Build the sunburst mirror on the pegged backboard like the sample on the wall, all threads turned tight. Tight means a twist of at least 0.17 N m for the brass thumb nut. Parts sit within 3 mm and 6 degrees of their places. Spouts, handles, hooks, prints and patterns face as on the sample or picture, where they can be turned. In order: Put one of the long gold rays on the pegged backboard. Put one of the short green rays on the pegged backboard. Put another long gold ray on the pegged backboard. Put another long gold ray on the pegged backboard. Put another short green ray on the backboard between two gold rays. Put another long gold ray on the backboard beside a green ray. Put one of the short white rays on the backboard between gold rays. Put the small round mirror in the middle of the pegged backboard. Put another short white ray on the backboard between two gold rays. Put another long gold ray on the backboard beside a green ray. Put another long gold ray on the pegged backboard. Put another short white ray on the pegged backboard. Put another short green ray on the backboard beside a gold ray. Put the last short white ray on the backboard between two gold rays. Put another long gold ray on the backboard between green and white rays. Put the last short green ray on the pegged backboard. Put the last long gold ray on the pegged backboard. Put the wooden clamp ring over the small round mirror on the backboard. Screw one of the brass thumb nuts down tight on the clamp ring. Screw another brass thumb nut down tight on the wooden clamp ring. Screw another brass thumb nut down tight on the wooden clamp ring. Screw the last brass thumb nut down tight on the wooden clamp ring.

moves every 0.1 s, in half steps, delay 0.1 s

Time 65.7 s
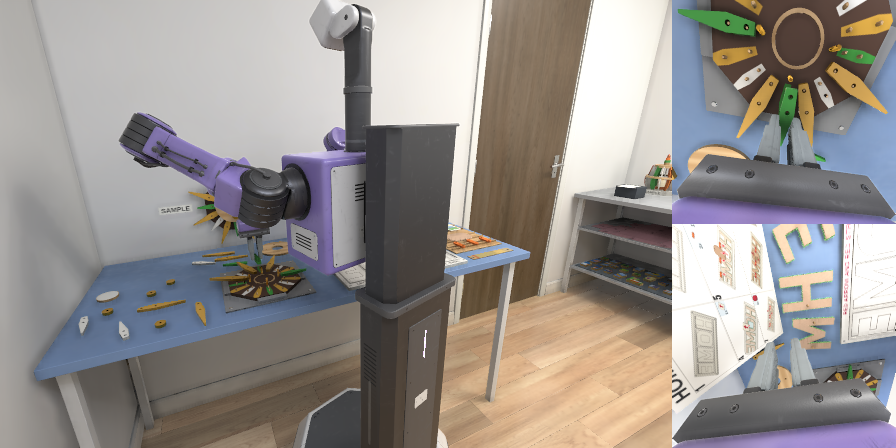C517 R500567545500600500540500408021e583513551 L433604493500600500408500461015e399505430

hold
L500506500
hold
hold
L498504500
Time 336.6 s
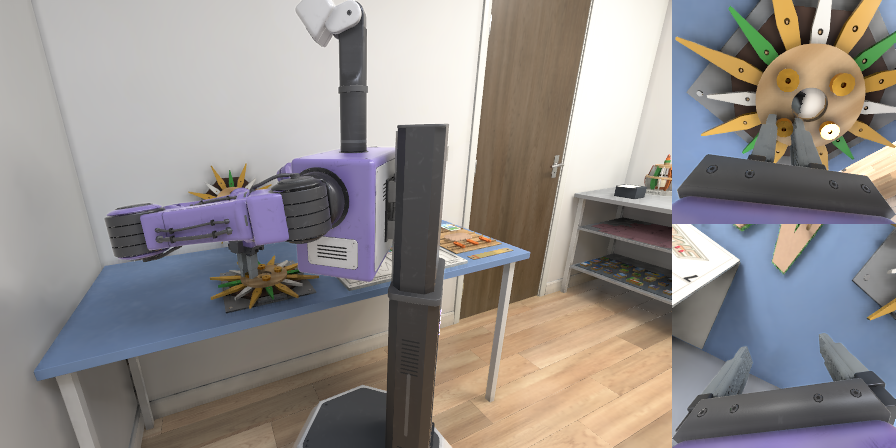C517 R455597544500600500463500407094e534532571 L433605465500600500588500452023e413542384

hold
L498500500500496500509
hold
hold
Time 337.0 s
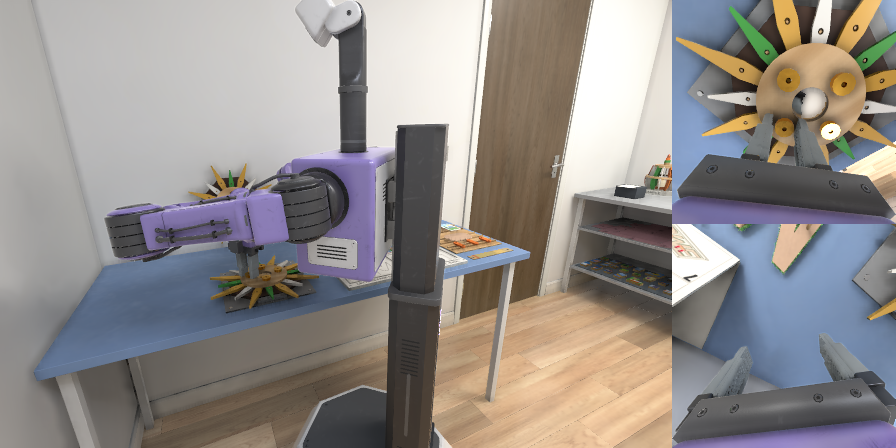C517 R455597544500600500463500407094e534532571 L433605465500600500588500453032e413542384

L500498500500492500500
L500498500500456500500e499488504
L500498500500414500500e498478502
L500500500500378500500
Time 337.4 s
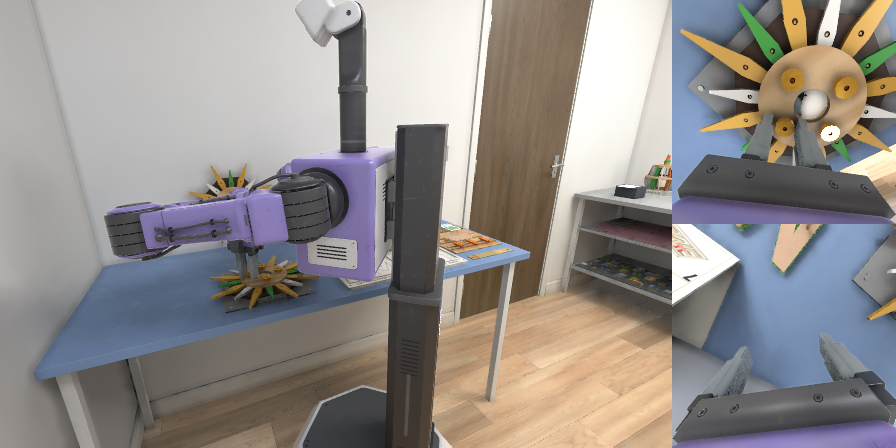C517 R455597544500600500463500407094e534532571 L433605465500600500598500478032e412541384

L500500500500362500500e498468502
L500498500500356500500
L500498500500356500500e497466505
L500500500500356500500
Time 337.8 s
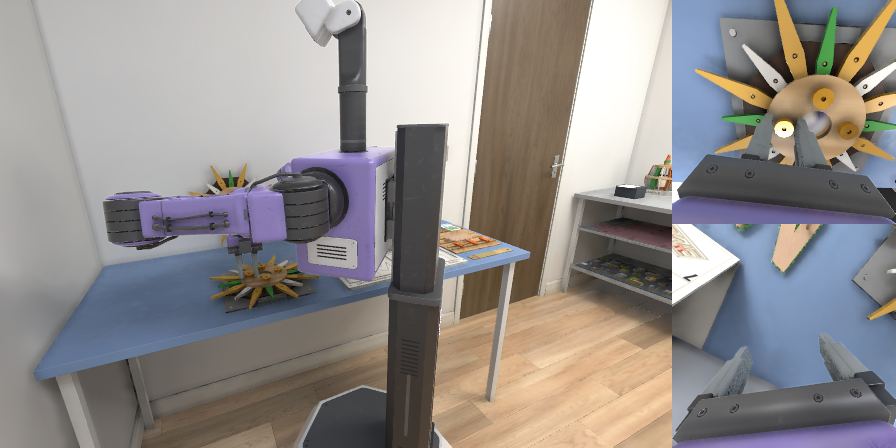C517 R455597544500600500463500407094e534532571 L433605465500600500589500546032e412535385

L500500500500356500500e501462506
L500500500500356500500
L502500498500356498500e504462511
L502500498498356498500
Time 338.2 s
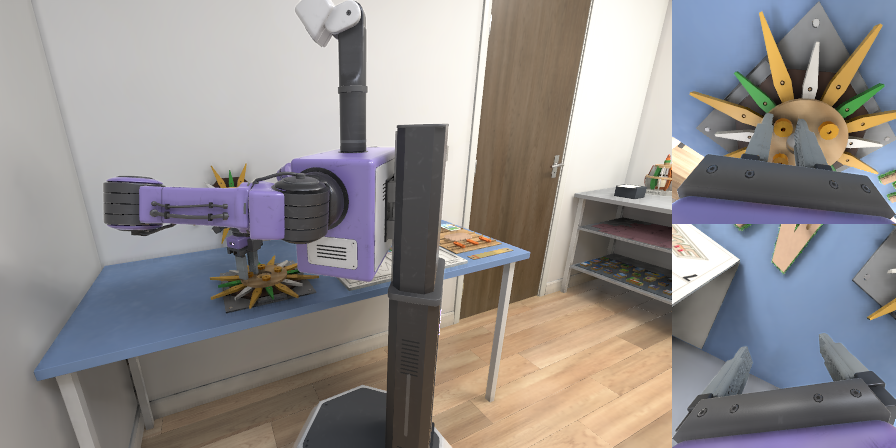C517 R455597544500600500463500407094e534532571 L433605465500600501529500596032e412528387

L500500498500354498500e506462512
L498498500500354500500
L500498500500356500500e508460512
L500498500498356500500
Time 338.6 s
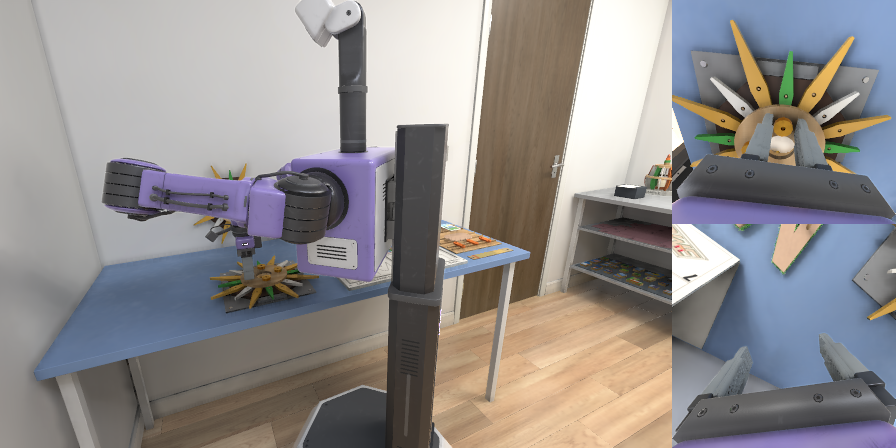C517 R455597544500600500463500407094e534532571 L433605465500600501442499582032e413521388

L500500500498356500500e510460519
L500500500498356500500
L500500500500356500500e514454518
L500500500500356500500e515454516
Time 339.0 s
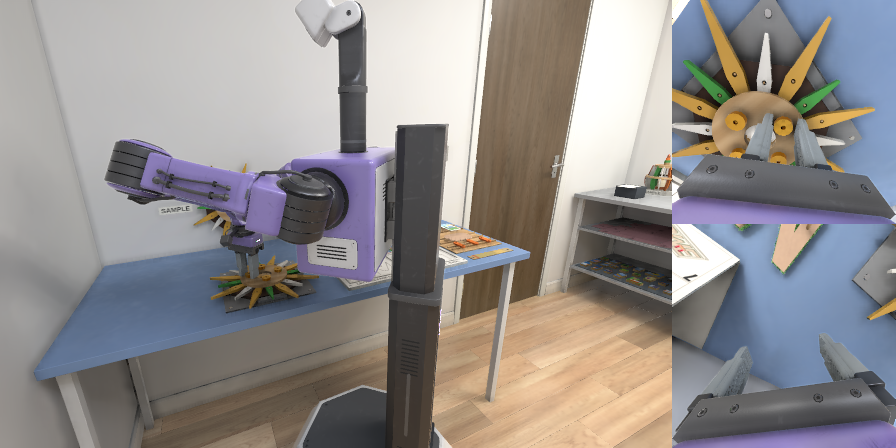C517 R455597544500600500463500407094e534532571 L433605465500600500403500525032e415514392

L500500500500356500500
L500500500500356500500e521452523
L500500500500356500500
L500498500500356500500e527450527
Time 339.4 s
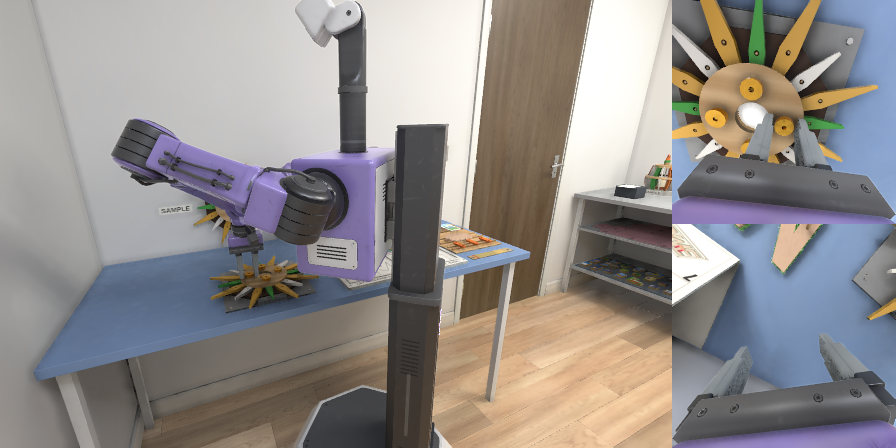C517 R455597544500600500463500407094e534532571 L433605465499600500415499447032e419506395

L500498498500356500500
L500498500500356500500e532452530
L500500498500354500500
L500500500500354500500e539454534
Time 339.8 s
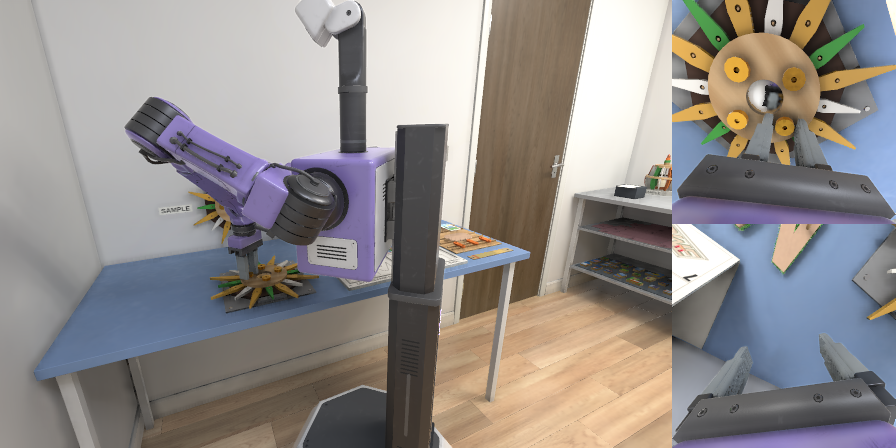C517 R455597544500600500463500407094e534532571 L433605465499600499479499402032e424498400

L500500500500356500500
L500500500500356500500
L500500500500364500500
L498500500500402500500
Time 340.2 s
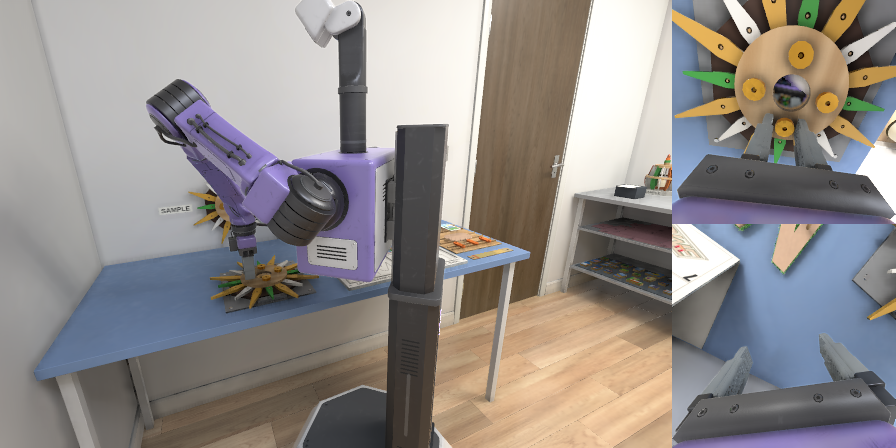C517 R455597544500600500463500407094e534532571 L433605465500600499563499423032e432490407

L500498500502456500489e526480520
L500500500502530500500
L500500500500588500500
L498500502500626500500e453536463
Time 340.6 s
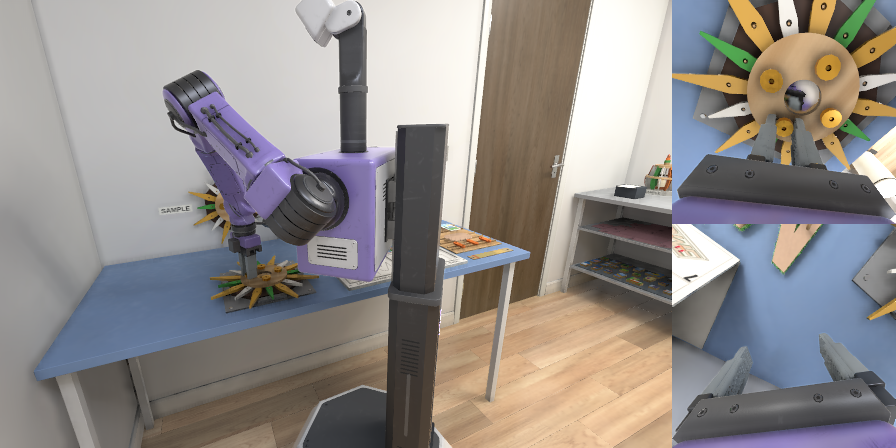C517 R455597544500600500463500407094e534532571 L433605465500600499560499420024e434488409

L498500502500642500500
L498500502500648500496e443552452
L498500502500650500500
L498500502500648498500e453556456
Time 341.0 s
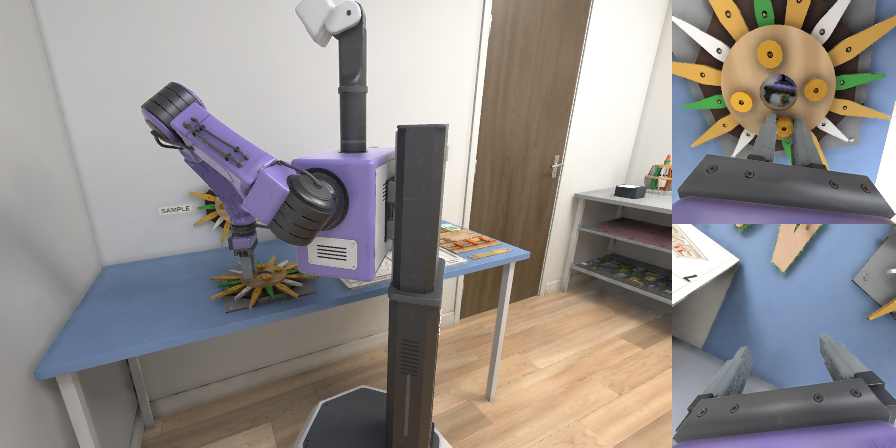C517 R455597544500600500463500407094e534532571 L433605465499600499484499401024e426495402

L498498502500648498500
L498498502500648498500e462558460
L498498502502648500500
L498498502502648500500e467558464
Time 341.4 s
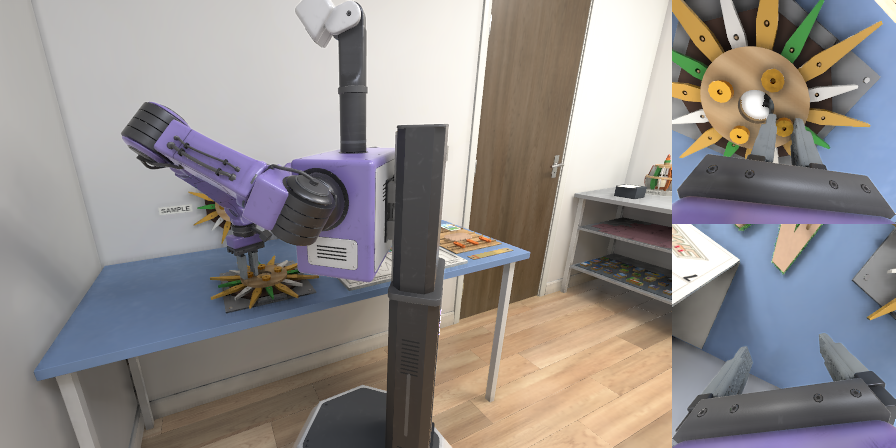C517 R455597544500600500463500407094e534532571 L433605465500600499417499444024e420504396

L498498502502648500500
L499498504502648498500e474558469
L499498504502648498500
L499498504502648498500e481556475
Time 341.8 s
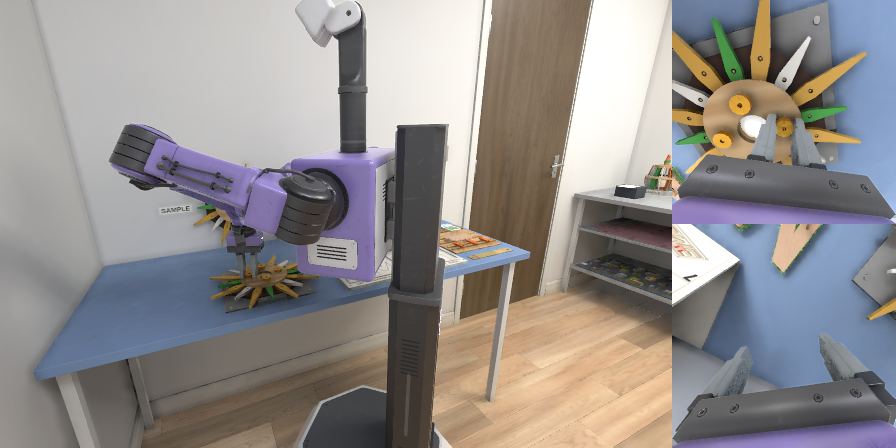C517 R455597544500600500463500407094e534532571 L433605465499600500405499532024e416512392

L500498502500648498500
L500498502500648498500e486552480
L500498502500648500500
L500498502500648500500e489552483
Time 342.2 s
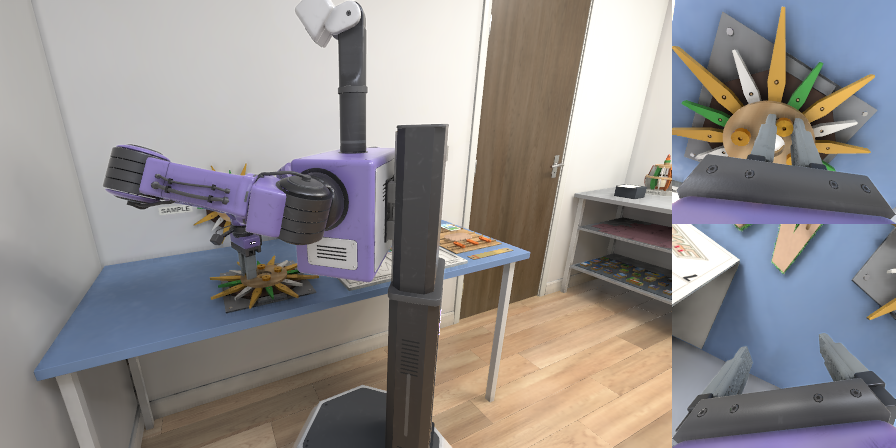C517 R455597544500600500463500407094e534532571 L433605465500600500450500586024e414520389

L500498502500648500500
L500498502500648500500e493548486
L500498502500648500500
L500498502500648500500e496544491
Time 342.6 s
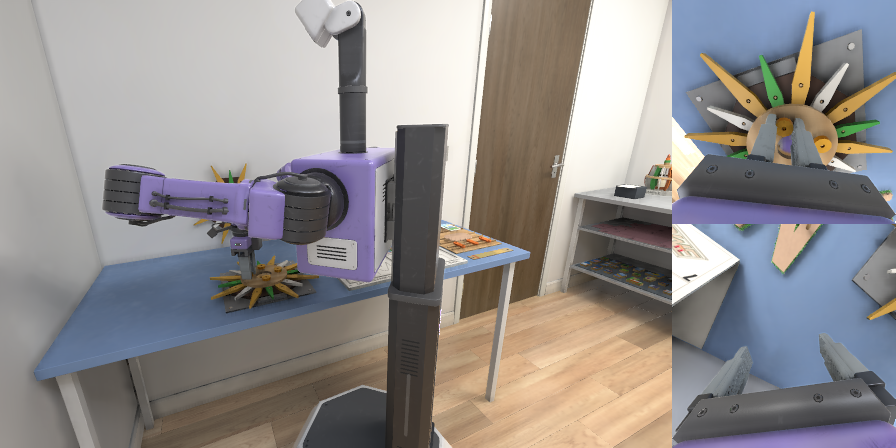C517 R455597544500600500463500407094e534532571 L433605465500600500529500596024e413527387

L500498502500640500500
L500498502500602500500
hold
L500498502500524500500
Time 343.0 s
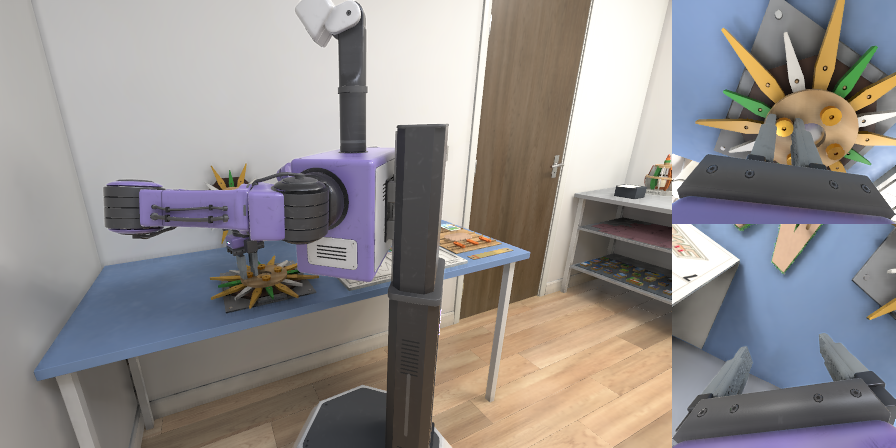C517 R455597544500600500463500407094e534532571 L433605465500600499580500561024e412532386

hold
hold
hold
L500498500502504500515
hold
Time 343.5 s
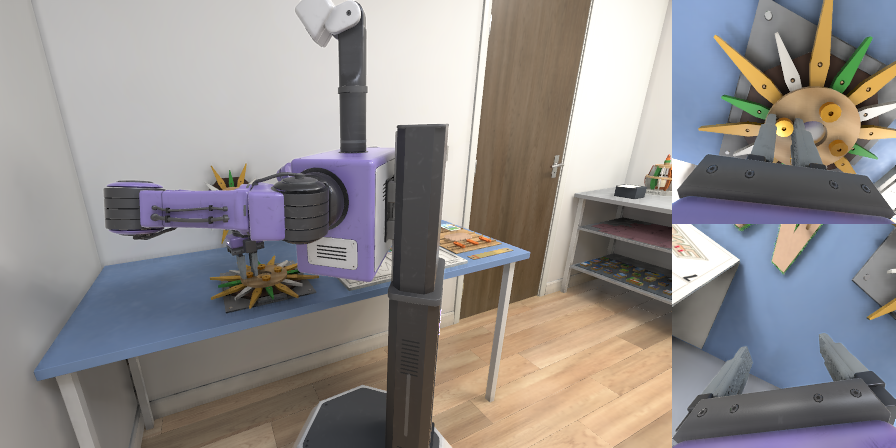C517 R455597544500600500463500407094e534532571 L433605465500600499581500559024e412532386

L500498500
hold
L500492500500498500500
L500478500500494500500e500492498
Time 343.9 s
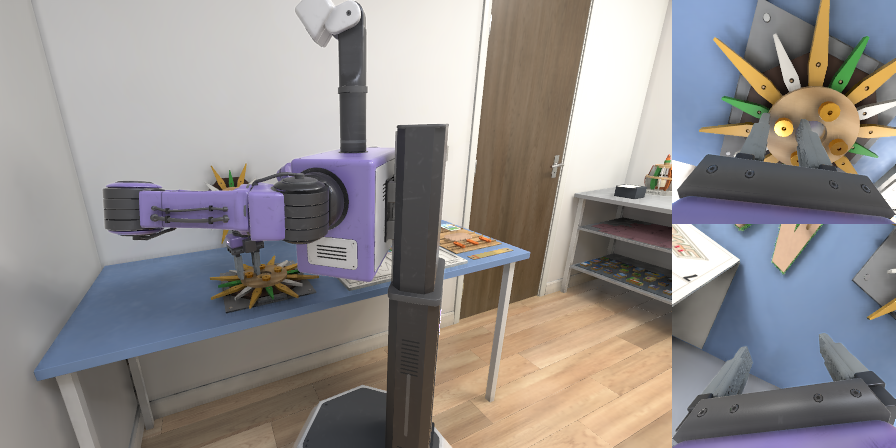C517 R455597544500600500463500407094e534532571 L433605465500600500581500558039e412532386

L507470497500484500500e501482496
L521470490500470500500e501476494
L536478486500458500500e501470494
L545488482500452500500e501474496
